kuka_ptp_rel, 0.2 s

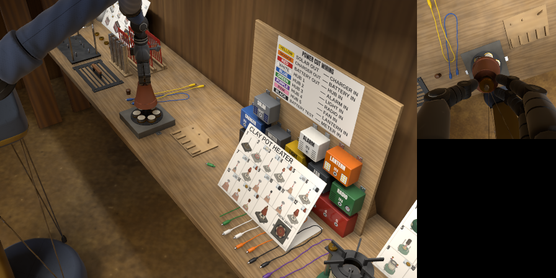R joints 123 12 -136 107 -45 21 -67, 730 -27 251, 0 0 -100, -39 -92 0, 34, tips 0 -29 176, 15 28 178, -15 27 178. Torso joints 875. Base. Camera -126 -1748 1439, 45 63 -63, 82 -57 1

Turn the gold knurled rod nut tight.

PTP_REL {A1 1.91, A2 -1.90, A3 -3.04, A4 0.30, A5 3.90, A6 1.06, A7 -20.58}
GRIP(34.3)
SET_torso({t1 -1.6})
